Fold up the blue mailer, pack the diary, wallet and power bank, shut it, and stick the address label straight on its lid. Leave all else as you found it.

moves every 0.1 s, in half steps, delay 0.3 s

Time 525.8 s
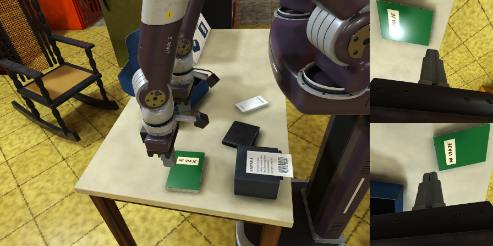C541 R489627396499600495480495402000e523514421 L481628354501600505481505402000e510507355

hold
hold
R504518505 L502516499
R502540506 L500540496
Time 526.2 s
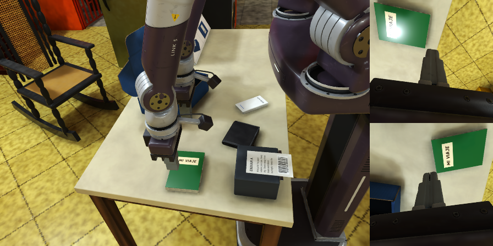C541 R489628395499600495481495402000e523514421 L481628353501600505482505402000e510507355

R501564508 L498566490
R502578510 L500580487
R504572509 L503572490
R505550509 L502550495
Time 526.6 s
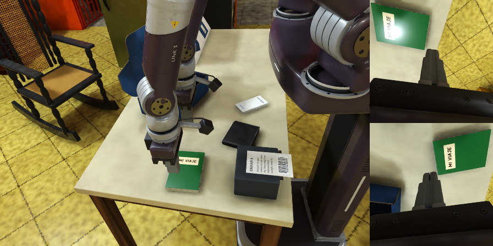C541 R489633396499600495481495402000e521520420 L481634352502600505481505402000e506514354

R507526506 L504524499
hold
hold
hold
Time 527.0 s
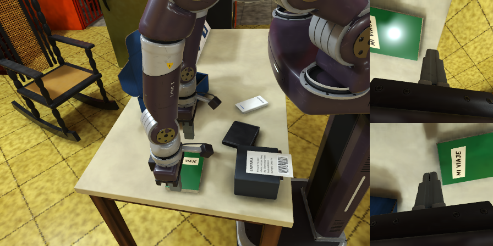C541 R489647397500600495481495402000e517529418 L481648350502600505481506402000e501524352

hold
R501498502
R501496502
R500496500
hold
R503498501
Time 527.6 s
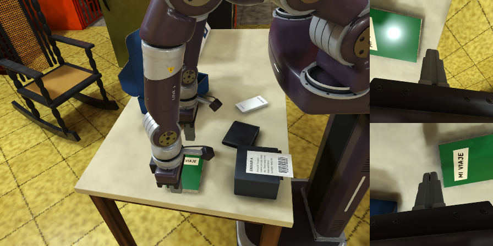C541 R489648397499600495481495402000e517529418 L481648350501600505481505402000e501524352

hold
hold
R499518496 L507518506
R496538491 L511538511501500502500
R497550493500498500500 L507548508
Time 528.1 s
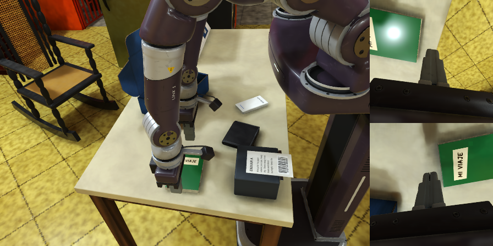C541 R489647397499600495481495402000e517529418 L481648350501600505481505402000e501524352

R499546496 L504546505
R500528496 L504528509
R501508491 L504506516
R501498487 L506496515
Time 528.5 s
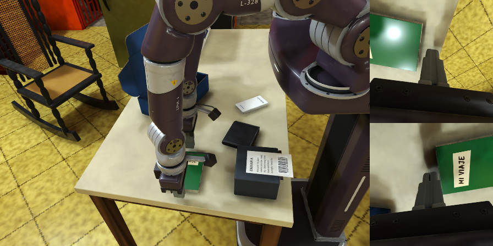C541 R488657395500600495482495402000e515538416 L482658351501600506481506402000e499532352

R500496489 L505498513
R500498494
L502498506500500500500
hold
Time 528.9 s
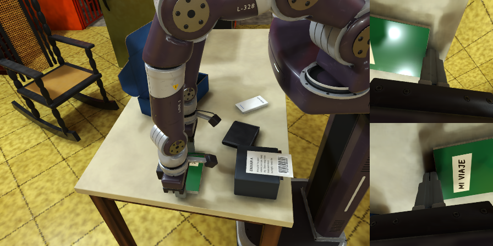C541 R488658393499600495482495402000e516540415 L482659354500600505482505402000e498533354

hold
R500498494 L503498507
R499494492 L504496509
R499478492 L504480509
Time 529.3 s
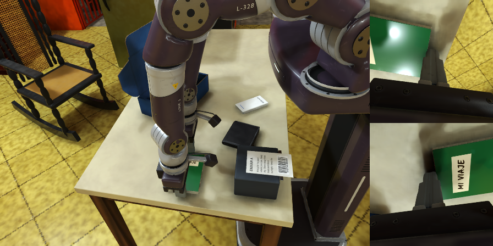C541 R488658393500600496482496402000e516540415 L482659354500600505481505402000e498533354

R497456493 L504458509
R499430492 L505432509
R498412494 L506414511
R500408506496498501500 L508410522502498499500
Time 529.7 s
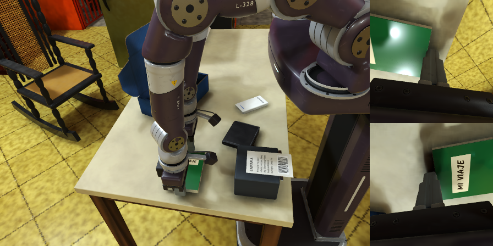C541 R488654393500600496482496402000e517536415 L482655354500600504481504402000e499529355

R500416523496496501500 L513418540504496499500
R505440547496494500500 L516444566504494499500
R509464569 L521470586
R509480580498496501500 L522484599504496499500
